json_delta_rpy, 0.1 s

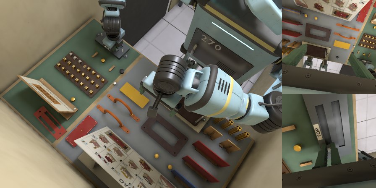R 228 -445 39, -7 1 -100, -100 2 7, 10. L 459 -60 398, 0 0 -100, 0 -100 0, 110. Base. Camera 729 6 1115, -33 -16 -93, -62 78 9

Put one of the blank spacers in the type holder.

{"right": {"position": {"x": -0.9, "y": 0.2, "z": -1.0}, "rotation": {"roll": -0.1, "pitch": -1.2, "yaw": -0.2}, "grip": 0.00}}
